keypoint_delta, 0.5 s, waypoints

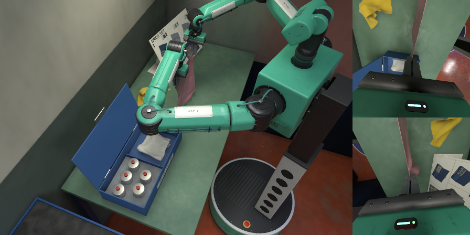R 93 988 1246, 0 100 0, -93 0 37, 2. L -7 989 1001, 0 100 0, 93 0 -36, 2. Base. Camera 2135, -1 78 62, 100 1 0

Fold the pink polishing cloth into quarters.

R458470519490501504498499500 L459470519488501504496499500 B500500500
